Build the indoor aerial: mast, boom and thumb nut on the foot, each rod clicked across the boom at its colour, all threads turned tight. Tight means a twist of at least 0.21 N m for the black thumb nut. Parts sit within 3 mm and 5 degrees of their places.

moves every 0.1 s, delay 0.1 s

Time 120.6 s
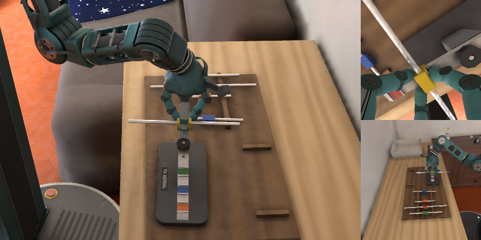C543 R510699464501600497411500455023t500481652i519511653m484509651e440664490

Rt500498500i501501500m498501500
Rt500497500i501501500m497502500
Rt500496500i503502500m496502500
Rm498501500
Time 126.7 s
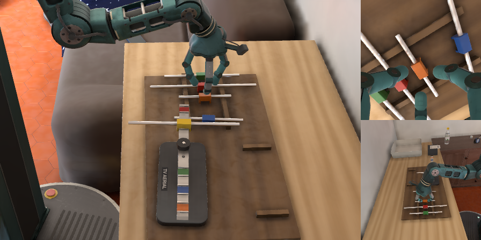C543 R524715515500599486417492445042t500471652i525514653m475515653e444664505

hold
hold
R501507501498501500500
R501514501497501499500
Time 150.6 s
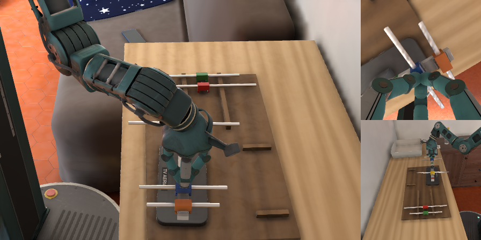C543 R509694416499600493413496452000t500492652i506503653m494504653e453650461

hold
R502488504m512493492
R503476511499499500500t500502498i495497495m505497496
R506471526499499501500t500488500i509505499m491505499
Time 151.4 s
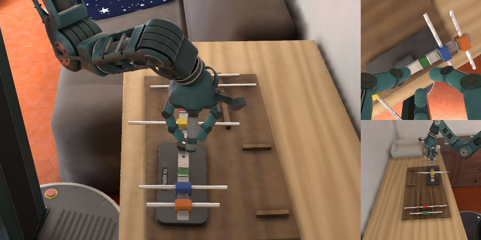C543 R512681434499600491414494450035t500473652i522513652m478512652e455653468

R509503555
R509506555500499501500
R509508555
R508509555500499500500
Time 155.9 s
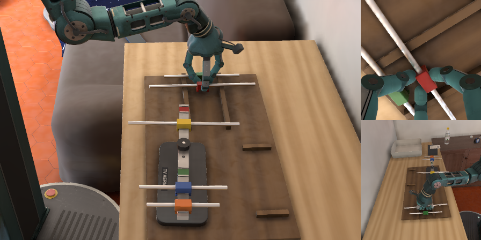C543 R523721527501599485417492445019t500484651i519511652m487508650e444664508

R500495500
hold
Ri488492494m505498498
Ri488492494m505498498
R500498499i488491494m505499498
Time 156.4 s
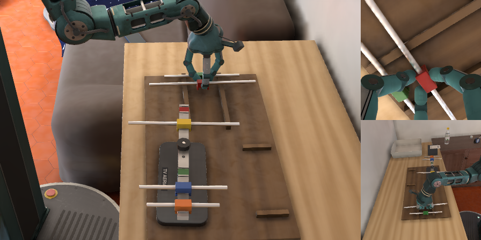C543 R523720527501599485417492445019t500484652i519511652m486508651e444664508

R499489496500501500500i488491494m505499498
R497478490501501500500i488491494m505499498
R495470480502502500500t501507497i488491494m505499498
R492467469502502500500t501507497i488491494m505499498
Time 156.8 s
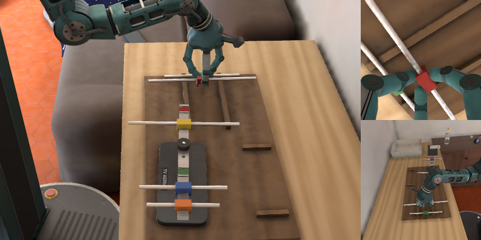C543 R523714524501599485416493446019t500484652i519511652m486508651e444664507

R490468462502502500500t501507497i488491494m505499498
R488471459502502500500t501507497i488491494m505499498
R488473457501503500500t501507497i488491494m505500498
R488475456501503501500t501507497i488490494m504500499
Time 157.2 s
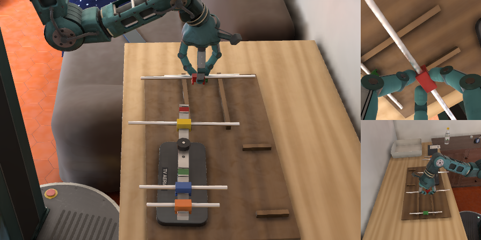C543 R518701508501599489414495449019t500484652i519511652m486508651e441665503

R487478456501502501500t501507497i488490494m504500499
R487481455501502500500t501507497i488490494m504500499
R486488456501503500500t501507497i488490493m505500498
R487495460501503500500t501507497i488490493m504500498
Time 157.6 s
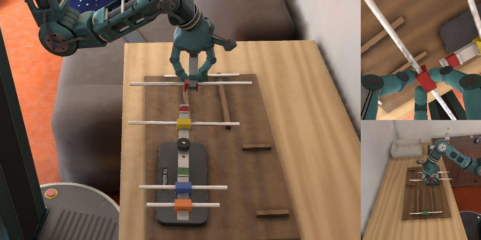C543 R513692490501600491413497452020t500484652i519511652m486508651e440665498

R491504471501502500500t501507497i488490493m504500498
R495510484501502500500t501507497i488490494m504501499
R498509494501501500500t501507497i488490494m504501499
Rt501507497i488490494m504501499
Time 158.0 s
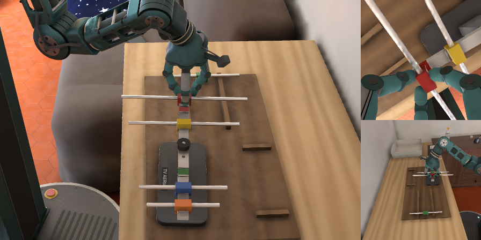C543 R510694479501600493411498454020t500484652i519511652m486508651e438665495

R500501500t501507497i488490493m504501499
R500500500t501507497i488490493m504501499
R500500500t501507497i488489493m504501499
R501503499501500501500t501507497i489489493m504501499
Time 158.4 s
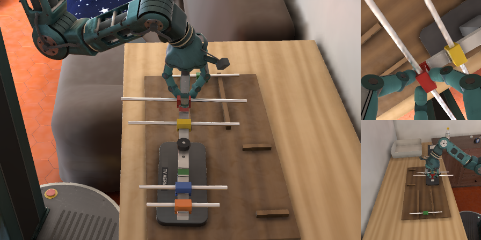C543 R510695479501600493411498454020t500484652i519511652m486508651e437666495

R501507498503500501500t501507497i489489493m504501499
R501509499t501507497i489489493m504501499
R500508499t501507497i489489493m504501499
R500506500t501507497i489489493m504502499
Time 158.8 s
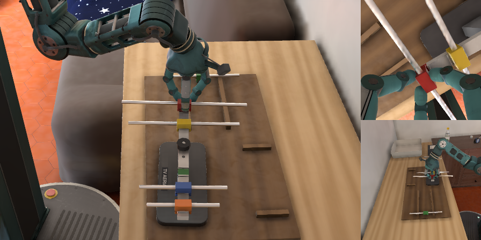C543 R510698479500600496411498454020t500484652i519511652m486508651e438665495

R499505500t501505498i491492495m503501499
Rt500502500i497497499m501500500
R500501500t500499500i501500500m499500500
Rt500499500m499501500
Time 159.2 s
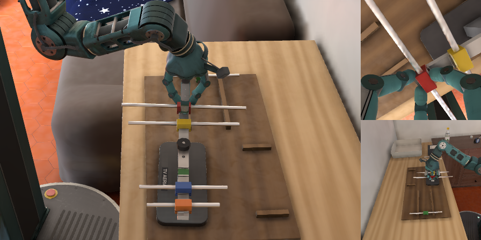C543 R510699479500600496411498454021t500483652i520511652m486508651e437666495

Rt500498500i501501500m498501500
Rt500497499i501501499m497502500
Rt500493500i504502500m494503501
Rm494503501
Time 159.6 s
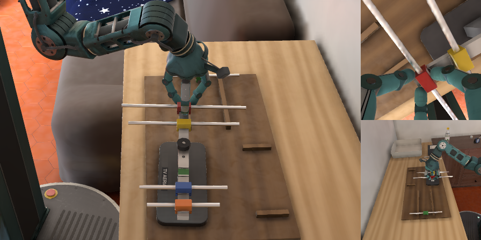C543 R510699479500600496411498454026t500480652i521512652m484510651e437666495

Ri502501500m495503501
Rt500498500i499500500
R500499500
R500495500
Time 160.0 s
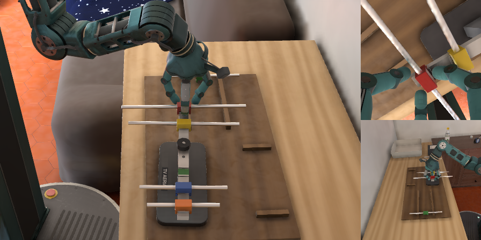C543 R510699479500600496411498454035t500475652i523514652m478513652e437666495

R500491500
R499489497
R498490494
R498493494
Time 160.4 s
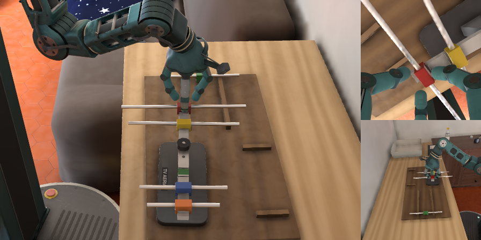C543 R510696478500600496411498454035t500474652i523513652m478513652e438665495

hold
hold
Rt500502500i498499500m501499500
Rt500504500i496498500m503498500
hold
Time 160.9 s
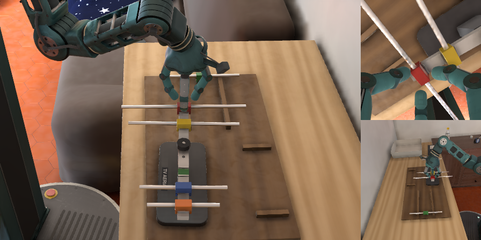C543 R509694477500600496411498454035t500475652i522513652m478513652e438665494

Rt500504500i496498500m503498500
Rt500504500i496498500m503498500
Ri496498500m503498500
Rt500504500i496498500m504498500
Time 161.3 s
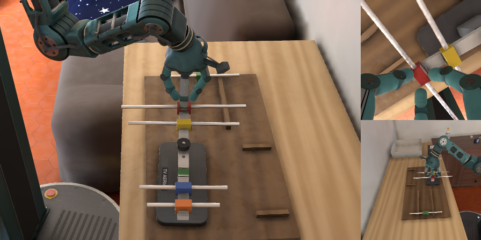C543 R509695477500600496411498454025t500480652i518510652m481511652e438665494

Rt500504500i496498500m504498500
Ri496498500m504498500
Rt500504500i496498500m504498500
Rt500504500i496498500m504498500
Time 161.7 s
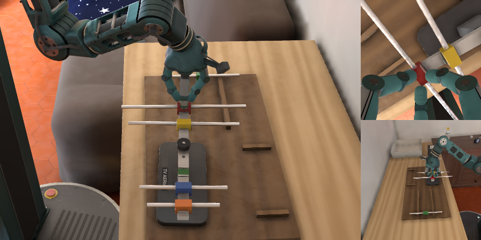C543 R509695477500600496411498454015t500484652i514508652m486508652e438665494

Ri496498500m504498500
Rt500504500i496497500m504498500
Rt500504500i496497500m504498500
Rt500504500i495497500m504498500
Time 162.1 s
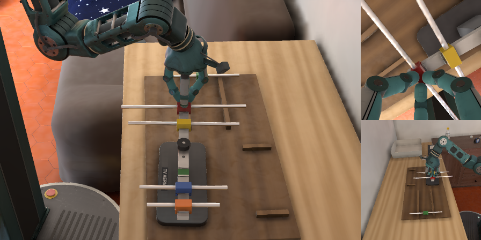C543 R509695477500600496411498454006t500489652i509505653m490506652e438665494

Rt500504500m504498500
Rt500504500m504497500
R500503500t500502499i496497497m503498498
R500506500t500504498i493496496m506497497
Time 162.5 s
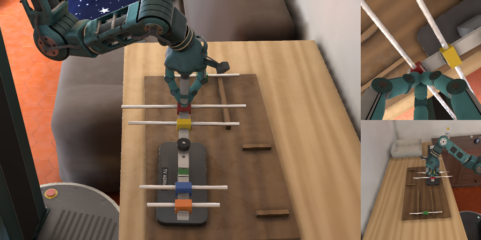C543 R509695477500600496411498454000t500492653i507504654m492504653e438665494

R500508500t500505497i492496496m506496496
R500509500t500506497i491495495m508496496
R500512500t500509496i487493493m512493494
R500513500501500501500t500510495i486492492m513493493
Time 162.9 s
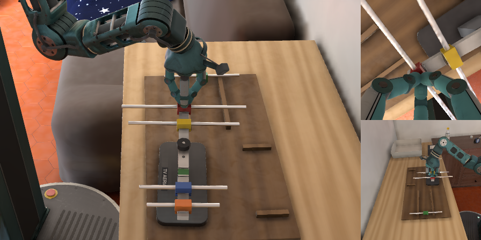C543 R509696477501600496411499454000t500492652i506504653m493504652e438665494

R500515500
R500516500
R499512501
R499507501
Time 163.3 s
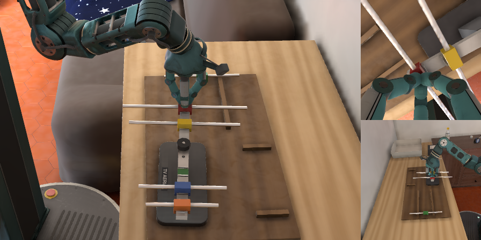C543 R510696477502600496411500454000t500493652i506503652m494504652e438665494

R499500501
R499493501
R499492500
R499495500
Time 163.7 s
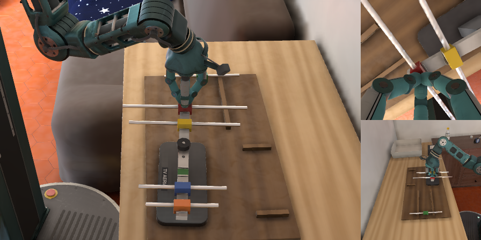C543 R510695477500600496411498454000t500493652i506503653m494504653e438665494

hold
hold
R502491505499500500500m512493493
R504484513497499500500t500502497i494497495m505497495
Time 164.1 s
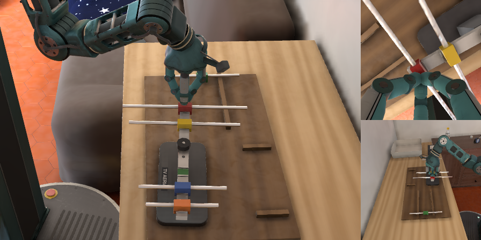C543 R509694477500600496411499454000t500493652i506503653m494504653e439665494

R508485527496498501500t500488500i509505499m491505499
R511493540497498501500t500479500i519511499m482511500
R512502548497498501500t500480501m482510501
R512509550497498500500
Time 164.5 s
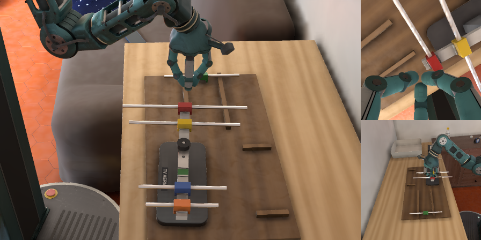C543 R512689487500600492412496453014t500483652i512507652m487507651e442665496

R512514550498497500500t500496500
R511516549498498500500
R511518548498498500500
R510520547498498499500
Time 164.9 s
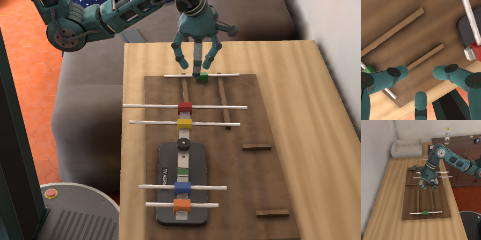C543 R517694507499599488414493450041t500471652i525514652m475514653e443664502

R510522546498498499500
R509525545498498499500
R508529542498498500500
R507532536497498499500
